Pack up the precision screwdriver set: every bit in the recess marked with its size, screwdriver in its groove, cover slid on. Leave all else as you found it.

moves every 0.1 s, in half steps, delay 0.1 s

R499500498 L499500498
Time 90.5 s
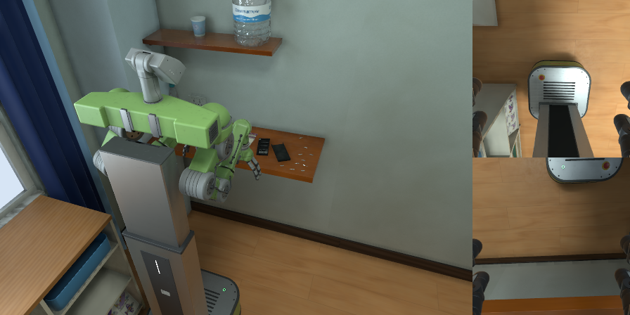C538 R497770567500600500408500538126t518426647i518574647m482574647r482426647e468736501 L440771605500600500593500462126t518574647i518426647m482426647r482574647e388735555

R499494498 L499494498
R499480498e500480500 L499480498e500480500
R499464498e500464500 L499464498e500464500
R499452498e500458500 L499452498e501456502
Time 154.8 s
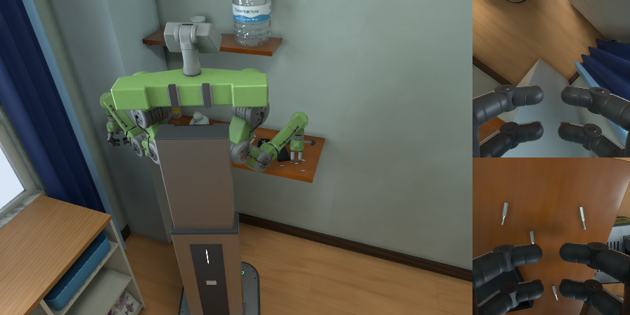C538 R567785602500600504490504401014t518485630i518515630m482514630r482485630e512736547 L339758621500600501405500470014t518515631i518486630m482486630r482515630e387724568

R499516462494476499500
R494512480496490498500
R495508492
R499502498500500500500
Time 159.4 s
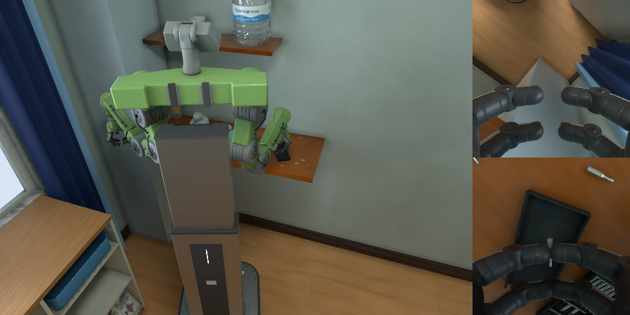C538 R546784629504597522411513457000t518493630i518507630m482506630r482494630e510742549 L339758621500600501405500470014t518515631i518486630m482486630r482515630e388724568

R454500561513556513500
R452506566515558516500
R456512564516556518500
R471520543513540513500
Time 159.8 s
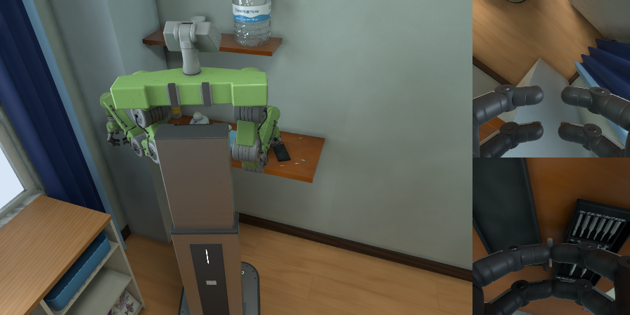C538 R535785644505595530400505500000t518493630i518507630m482506630r482494630e510744553 L339758621500600501405500470014t518515631i518486630m482486630r482515630e388724568

R486524519507522507500
R497516502505510504500
hold
hold
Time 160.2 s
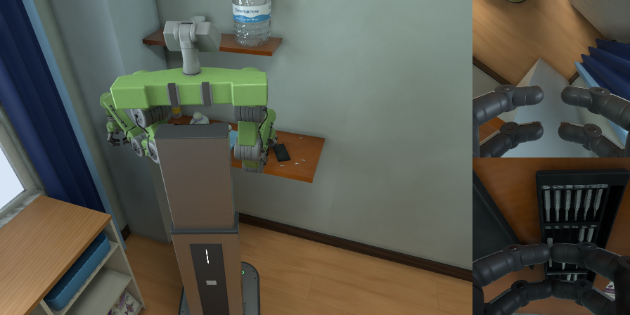C538 R532789648505594534401500515000t518493630i518507630m482506630r482494630e510746554 L339759621500600501405500470014t518515631i518486630m482486630r482515630e388724568

hold
R502506499
R503512501499500498500
R503510501
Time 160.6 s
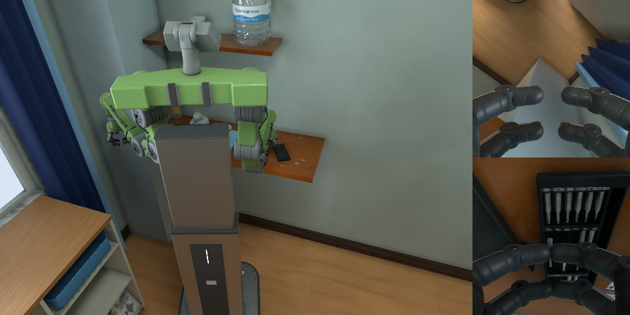C538 R532790648505594534401500515000t518493630i518507630m482506630r482494630e509746554 L339759621500600501405500470014t518515631i518486630m482486630r482515630e387724568

R501506497
R501502494
R500500493t500504498i500494496m500494497r500506497
Rt500501499i500498499m500498499r500502499
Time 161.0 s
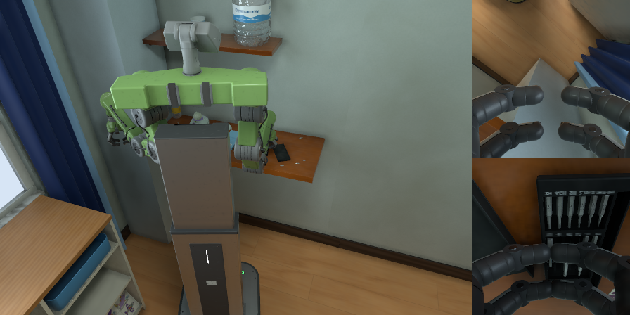C538 R533792648506594534401501515000t518493630i518507630m482506630r482494630e509746554 L339758621500600501405500470014t518515631i518486630m482486630r482515630e387724568

Rt500499500i500501500m500501500r500499500
Rt500498500
Rt500498500i500502500m500502500r500498500
Rt500496500i500505500m500504500r500496500
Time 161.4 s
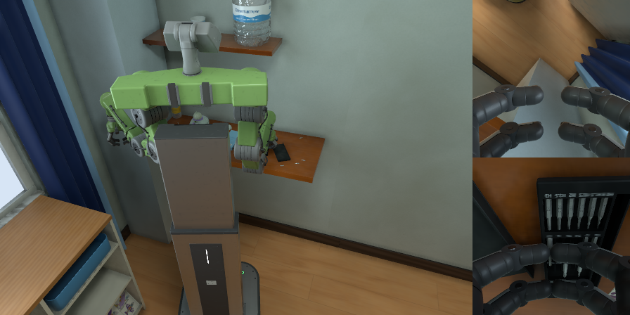C538 R532792648506594534401501515000t518491630i518507630m482507630r482493630e509746553 L339759621500600501405500470014t518515631i518486630m482486630r482515630e387724568

Rt500497500m500504500r500496500
hold
hold
hold
R496482498499494498500t500498500i500502500m500503500r500497500
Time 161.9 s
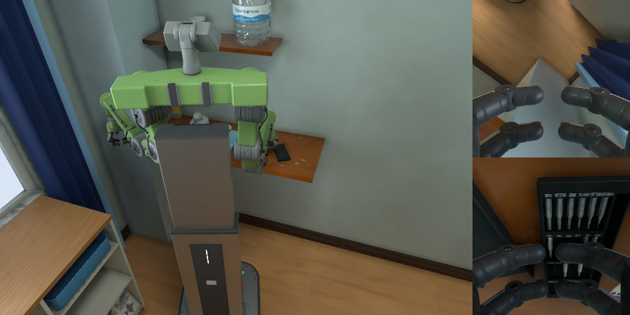C538 R532792648506594534401501515008t518488630i518512630m482511630r482489630e509746553 L339758621500600501405500470014t518515631i518486630m482486630r482515630e387724568

R487466499497482495500t500496500i500504500m500505500r500495500
R453466502491462489500
R421474503487442484500
R403484505487432480500
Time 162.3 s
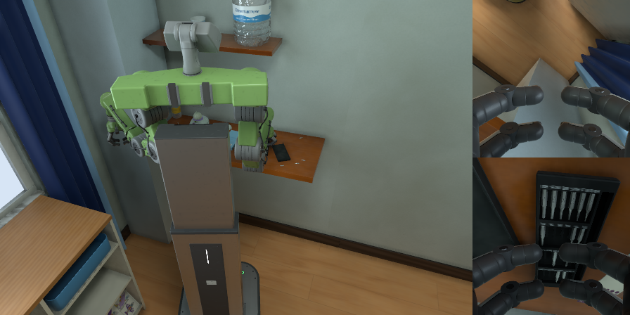C538 R527786648505595531400505500014t518485630i518515630m482515630r482485630e509745555 L339758621500600501405500470014t518515631i518486630m482486630r482515630e387724568

R396494508487430480500
R390498507486426483500
R387498506486422485500
R386500507487420487500
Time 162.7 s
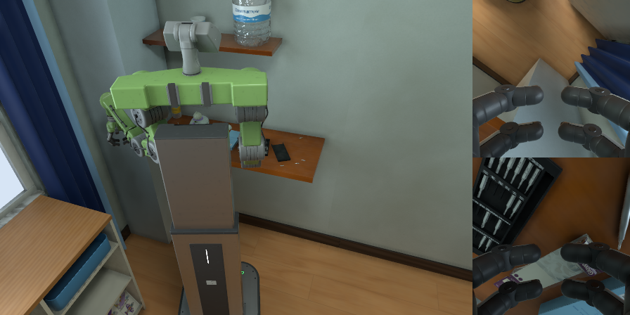C538 R504784650505597524417517448016t518484630i518516631m482516630r482484630e505742560 L339759621500600501405500470014t518515631i518486630m482486630r482515630e388724568

R386500507487420487500
R387498506486420490500
R386498507487420491500
R386498507488420493500
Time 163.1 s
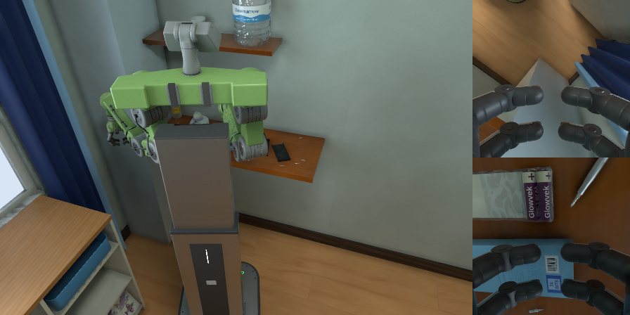C538 R479785651503599516465516408016t518484630i518516631m482516630r482484630e498738569 L339759621500600501405500470014t518515631i518486630m482486630r482515630e388724568

R386498507487418494500
R387498506488418496500
R387498506489420498500
R390502507488422500500
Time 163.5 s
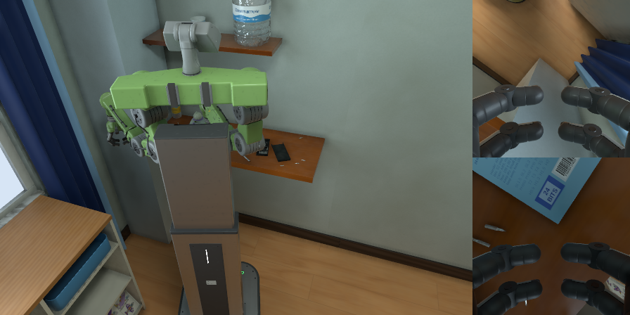C538 R453785653502600507526506404016t518484630i518516631m482516630r482484630e487730580 L339759621500600501405500470014t518515631i518486630m482486630r482515630e388724568

R399506506491428504500
R434514505495450503500
R471520502498472504500
R493514500
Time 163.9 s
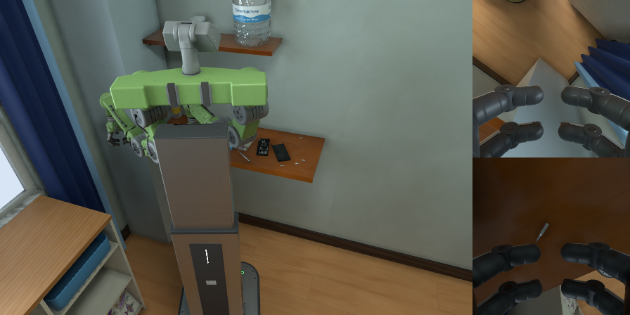C538 R431787654502600500570499429016t518484630i518516631m482516630r482484630e474722590 L339759621500600501405500470014t518515631i518486630m482486630r482515630e388724567

hold
R505498497501500502500
hold
hold
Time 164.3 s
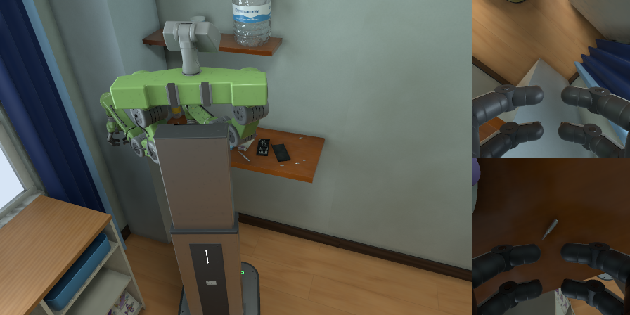C538 R430789654500600499574499433016t518484630i518516631m482516630r482484630e473722590 L339758621500600501405500470014t518515631i518486630m482486630r482515630e388724567

R504506502
R509516506
R513526506
R512534504503502501500
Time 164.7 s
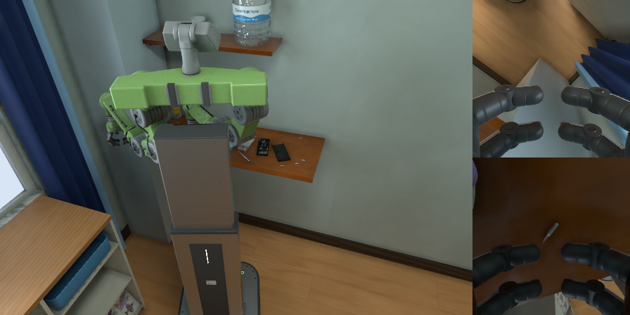C538 R431791655500600499574499433016t518484630i518516631m482516630r482484630e474722591 L339759621500600501405500470014t518515631i518486630m482486630r482515630e388724567

R508528502
R504516500
R503506498
hold
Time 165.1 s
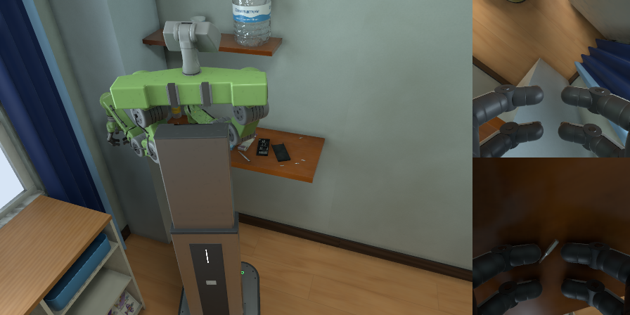C538 R432796656500600500574500432016t518484630i518516631m482516630r482484630e474723592 L339759621500600501405500470014t518515631i518486630m482486630r482515630e388724567

Rm500500501
Rt500503501i500498501m500498501r500502501
Rt500505501i500496501m500496501r500504501
Ri500495500m500495500r500505500
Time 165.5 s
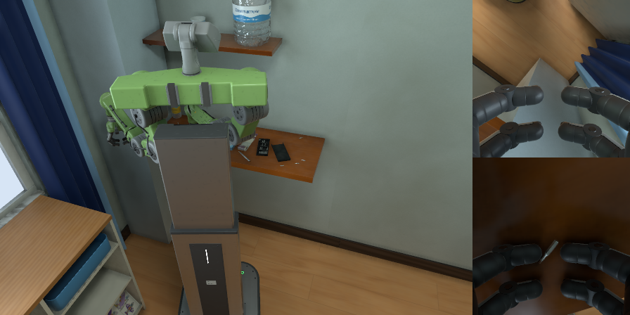C538 R432796656500600500574500432013t518486631i518515631m482515630r482484631e474723591 L339759621500600501405500470014t518515631i518486630m482486630r482515630e388724567

Rt500504500i500495500m500495500r500505500
Rt500503500i500495500m500495500r500505500
Rt500503500i500495500m500495500r500505500
Rt500503500i500495500m500495500r500505500
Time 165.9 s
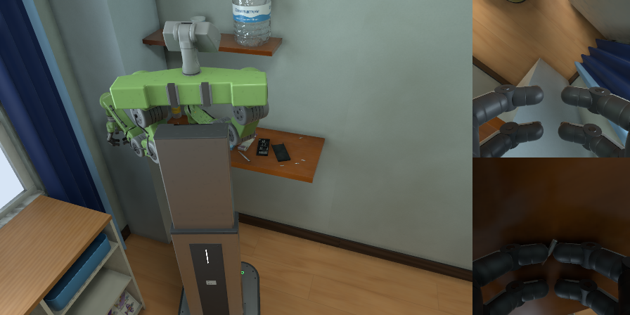C538 R432796656500600501574501432002t518491631i518509630m482509630r482490630e474724591 L339759621500600501405500470014t518515631i518486630m482486630r482515630e388724568

Rt500504500i500496500m500496500r500505500
Rt500499500i500499500m500499500r500501500
Rt500501499i500496498m500497498r500503498
Rt500502498i500495497m500495497r500504497
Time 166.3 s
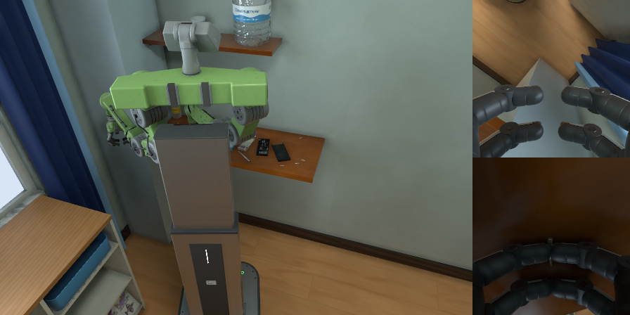C538 R432796656500600501574501432000t518492631i518507631m482507631r482493631e474724591 L339759621500600501405500470014t518515631i518486630m482486630r482515630e388724567

hold
Rt500504498i500494497m500494497r500506497
Ri500493496
Rt500505497i500492496m500493496r500507496
R502498496i500492495r500508496
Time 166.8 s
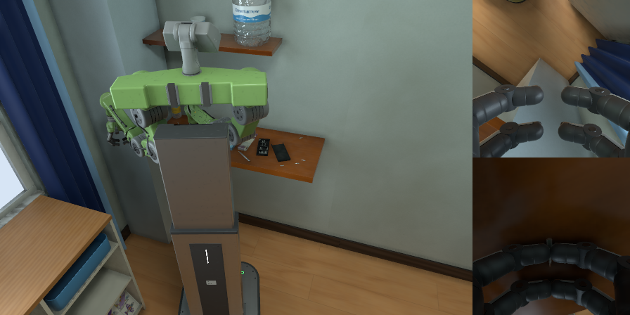C538 R432797656500600501574500432000t518492630i518506630m482506630r482494630e474724591 L339759621500600501405500470014t518515631i518486630m482486630r482515630e388724568

R502482496500508500500
R511460498503522501500
R541444497507546500500
R576442496510568501500
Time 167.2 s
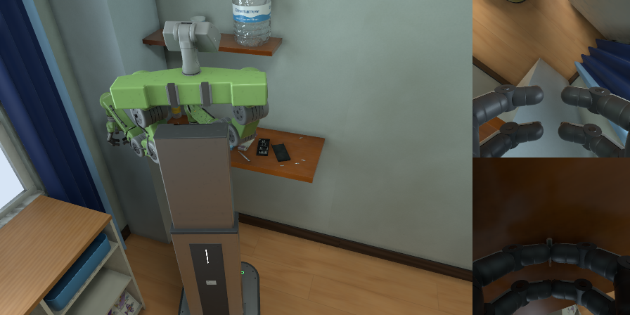C538 R433792656500600502568501427000t518492630i518506630m482506630r482494630e475724590 L339759621500600501405500470014t518515631i518486630m482486630r482515630e388724567

R602462496508578502500
R615486497509580503500
R620500498510580505500
R620502498510578505500
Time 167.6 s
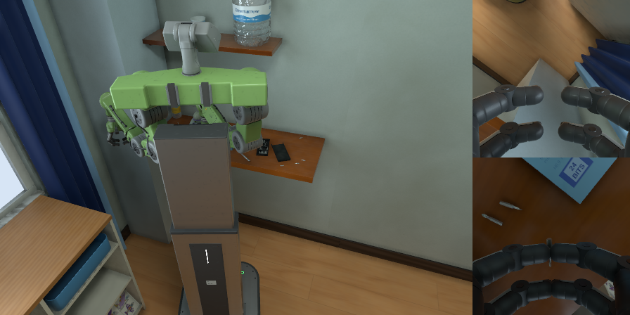C538 R453784656501600509519509402000t518492630i518506630m482506630r482494630e487731581 L339758621500600501405500470014t518515631i518486630m482486630r482515630e388724567

R620500498512578507500
R619500500511580510500
R620500498511580510500
R620500498512578511500
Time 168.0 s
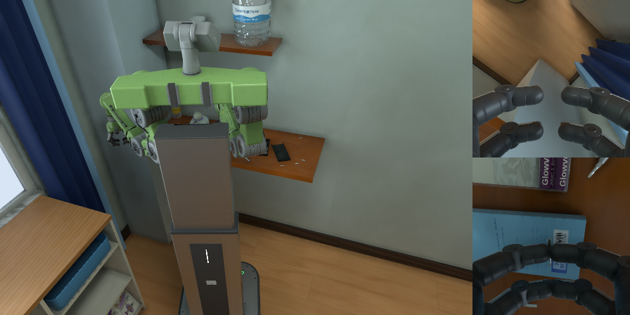C538 R479784656502598517460516410000t518492630i518506630m482506630r482494630e498737572 L339759621500600501405500470014t518515631i518486630m482486630r482515630e387724568

R619502497511578514500
R619502497513578516500
R620500498514576517500
R619500500514576517500
